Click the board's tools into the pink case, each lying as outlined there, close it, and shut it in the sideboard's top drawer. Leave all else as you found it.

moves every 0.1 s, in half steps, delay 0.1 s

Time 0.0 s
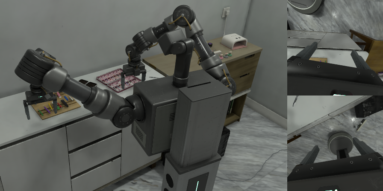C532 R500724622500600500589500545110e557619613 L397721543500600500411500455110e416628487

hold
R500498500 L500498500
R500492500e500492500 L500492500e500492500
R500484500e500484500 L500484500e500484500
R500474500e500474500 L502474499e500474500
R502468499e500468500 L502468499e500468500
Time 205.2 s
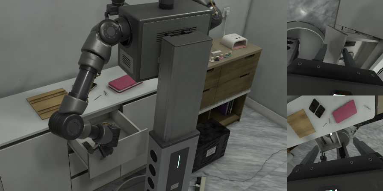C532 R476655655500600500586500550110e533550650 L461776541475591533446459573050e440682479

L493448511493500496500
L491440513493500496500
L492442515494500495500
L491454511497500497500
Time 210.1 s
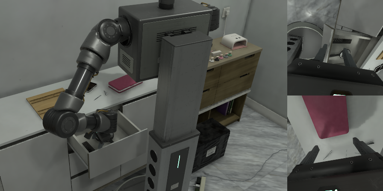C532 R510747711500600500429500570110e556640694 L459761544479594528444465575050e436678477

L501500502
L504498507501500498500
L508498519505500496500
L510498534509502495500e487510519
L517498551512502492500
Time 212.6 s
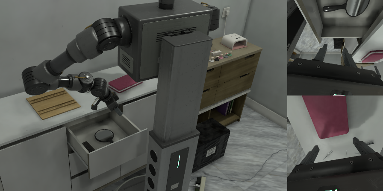C532 R509747711500600500429500570110e555640694 L481747593543586529460489591050e395675542

L401500477472500525500e465436558
L396496479475496526500e469436551
L394490482477494528500e474438545
L397486485479492527500e479442540
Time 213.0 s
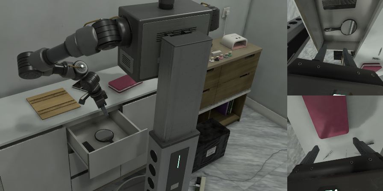C532 R509747711500600500429500570110e555640694 L462747589528595514459499591050e388662553

L402484488481492529500e483450534
L409482490485490527500e486452529
L422480492488490522500e489456524
L436482494491492519500
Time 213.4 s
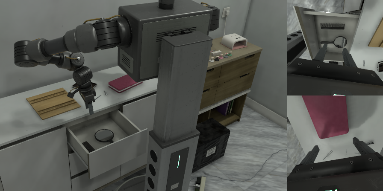C532 R509747711500600500429500570110e555640694 L443743586510599504454501589050e384652558

L448484495494494516500
L465488496495496512500
L480494498
hold
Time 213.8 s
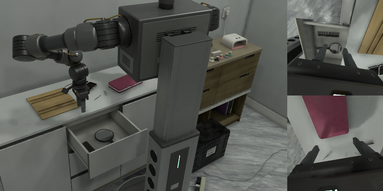C532 R509747711500600500429500570110e555640694 L434740585501600500450500587050e383646560

hold
hold
L505500509500498500540
L509500522500498500540
L518502545500496500540
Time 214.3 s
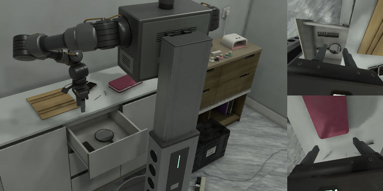C532 R509747711500600500429500570110e555640694 L434740586500600500449500586059e383646561

L527504563501494502540
L535506583501492502530
L540508599500492500500e546506599
L544508606500490500500e553504601
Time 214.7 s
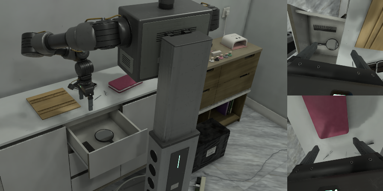C532 R509747711500600500429500570110e555640694 L439741600500600500446500584110e387648574

L544508606500490500500e555504592
L546508605500490500500
L544508606500490500500
L544506604500490500500
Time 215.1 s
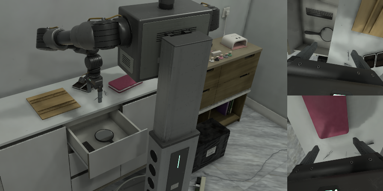C532 R509747711500600500429500570110e556640694 L448743621500600500440500580110e398649593

L545506608502490499500
L544508606502490501500
L544508606501490502500
L546508603500492500500
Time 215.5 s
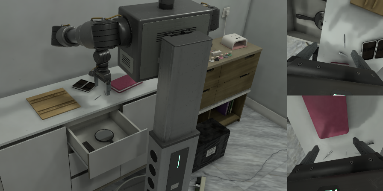C532 R509747711500600500429500570110e556640694 L457745643500600500435500576110e412650607

L545508601502492499500
L538508591502492501500
L532504578502492501500e578492543
L522502554
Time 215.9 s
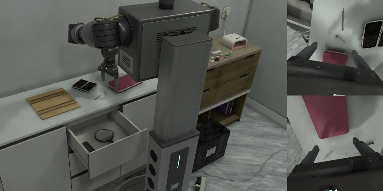C532 R510747711500600500429500570110e556640694 L465746662500600499430500572110e429651619

L514502533502496499500
L505502515
hold
hold
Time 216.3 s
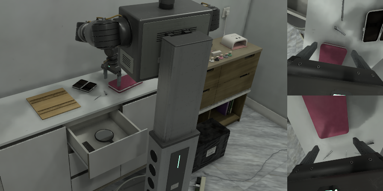C532 R510747711500600500429500570110e556640694 L467747669500600500428500570110e438650623

hold
hold
R502504499 L502504499500502500500
R502512499 L499510498
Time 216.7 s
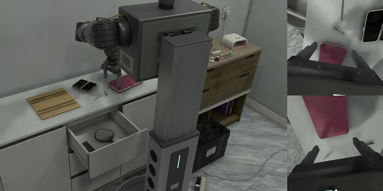C532 R510747711500600500429500570110e555640694 L467747669500600500429500570110e438650623

R500524500500502500500 L497522497
R500534500 L495534497500502500500
R499546498 L496546499
R499552496 L499552502
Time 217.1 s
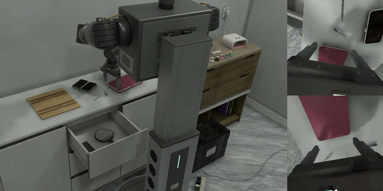C532 R510752711500600500429500571110e554643692 L467752668500600500430500571110e439653623

R496548493 L504548505
R494538493500500500500 L509538508501500502500
R492522494 L509524508
R491512492 L509510508
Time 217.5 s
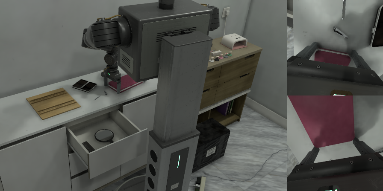C532 R509761710500600500429500571110e551651689 L468761669500600500430500571110e446658623

R494502495
R497500497 L502500501
hold
hold
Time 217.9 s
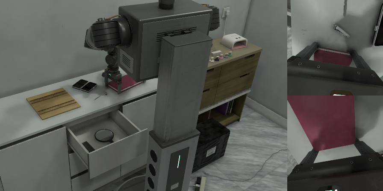C532 R508762709500600500429500571110e549652688 L469762670500600500430500571110e449659623

R500500500500500500460 L500500500500500500460
R500500500500500500460 L500500500500500500460
R500500500500500500460 L500500500500500500460
R500500500500500500490 L500500500500500500460
R499500498500500500490 L500500500500500500490
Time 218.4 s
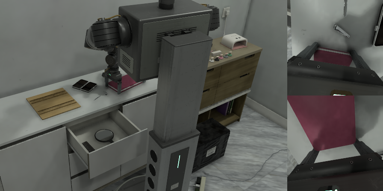C532 R508762709500600500429500571107e549652687 L469762670499600500430500571107e449659623

R497500497500500500490 L502500501500500500490
R496498495 L503498503500500500490
R496490495 L506490505
R494480495 L506480505
R494462495 L506462505
R494452493e514458519 L505450503
